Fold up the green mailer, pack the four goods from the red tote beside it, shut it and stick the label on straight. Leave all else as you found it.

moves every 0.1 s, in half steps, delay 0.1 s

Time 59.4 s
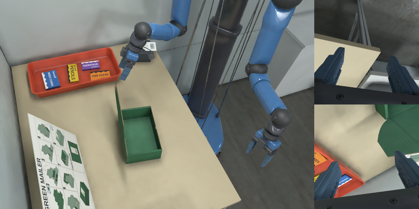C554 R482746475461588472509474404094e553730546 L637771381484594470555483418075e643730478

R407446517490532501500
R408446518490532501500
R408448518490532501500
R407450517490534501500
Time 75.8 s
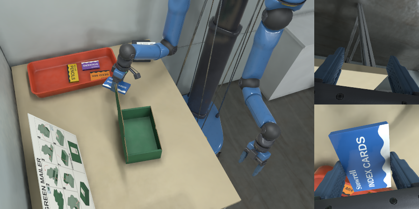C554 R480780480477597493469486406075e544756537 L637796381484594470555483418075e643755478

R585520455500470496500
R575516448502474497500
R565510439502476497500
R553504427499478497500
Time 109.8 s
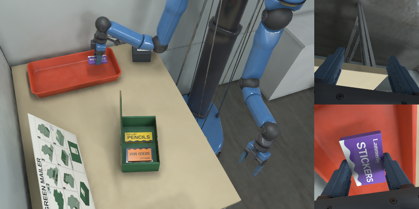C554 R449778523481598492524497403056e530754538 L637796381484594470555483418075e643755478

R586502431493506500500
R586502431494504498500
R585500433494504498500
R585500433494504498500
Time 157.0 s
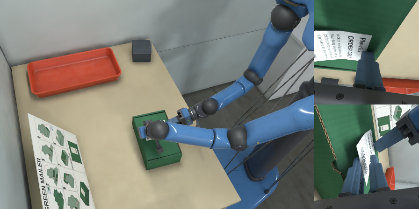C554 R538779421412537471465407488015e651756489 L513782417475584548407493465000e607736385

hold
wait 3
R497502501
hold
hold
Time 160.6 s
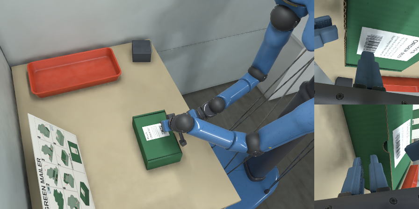C554 R555791428422557474446418482021e660755497 L538777424475584547407492464000e629749387

R493454571 L518482415
R487452572500500500530 L522492402500500500540
R486452571 L521496400500500500540
R486456567 L522494402500502500540
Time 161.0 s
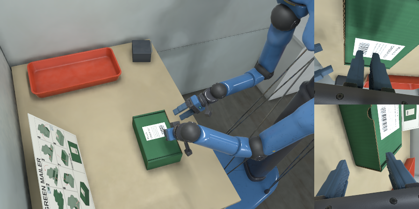C554 R554781444422557474446418482073e669754500 L542771406474584547407492464022e632750381

R492474542 L523494401498500499540
L521494407498500499529
R500500500 L512498444
L503500481
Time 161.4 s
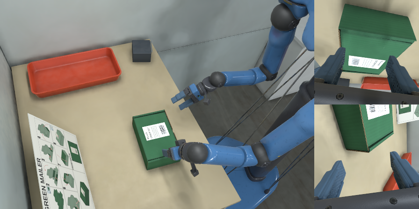C554 R553776453422557474446418482079e672753498 L546770385475584547407492464079e633750375

L500500500
R499500502
hold
hold
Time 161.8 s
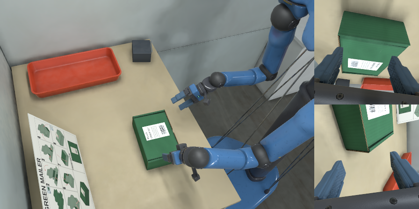C554 R553776453422557474446418482079e672753498 L546770383475585547407492465080e633750374

hold
R502500501
R502500501
hold
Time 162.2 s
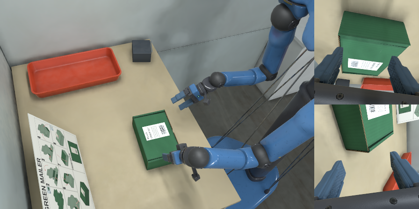C554 R553776453422557474446418482079e672753498 L546770383475585547407492465080e633750374

hold
hold
hold
hold
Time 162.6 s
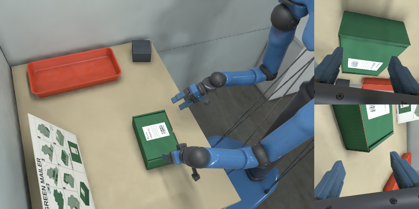C554 R553776453422557474446418482079e672753498 L546770383475585547407492465080e633750374

hold
hold
hold
hold
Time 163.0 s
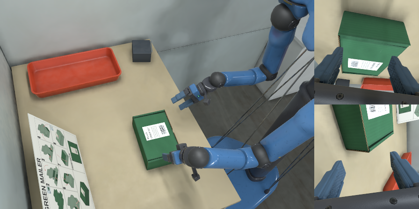C554 R553776453422557474446418482079e672753498 L546770383475585547407492465080e633750374

done
